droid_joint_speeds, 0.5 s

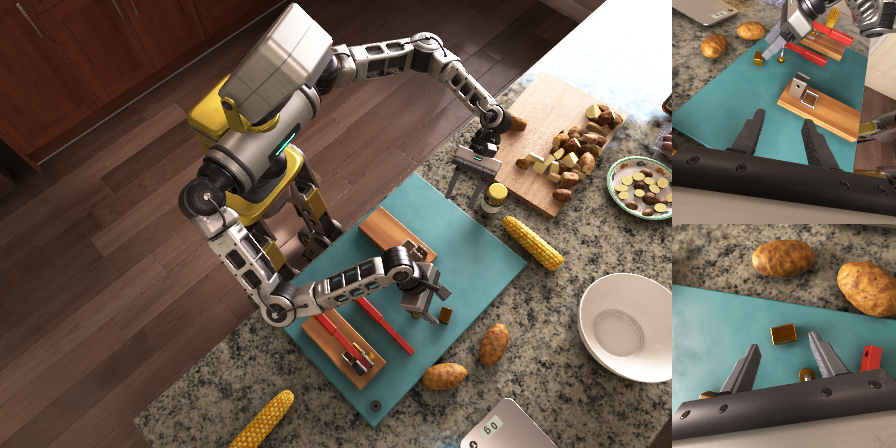R joints 55 15 -47 87 -149 87 33, 594 -69 70, 54 12 -83, 21 -98 0, 63. L joints 73 58 -71 87 -51 66 -65, 503 179 144, 9 -81 -57, -99 -11 0, 48. Torso joints 444. Base. Camera 615 -450 1191, -28 34 -90, 82 57 -4

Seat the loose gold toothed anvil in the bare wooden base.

[0.01, -0.02, -0.11, -0.23, 0.01, -0.23, -0.03, 0.43, 0.00, 0.00, 0.00, 0.00, 0.00, 0.00, 0.00, 0.56, 0.002, 0.000, 0.000, 0.000]
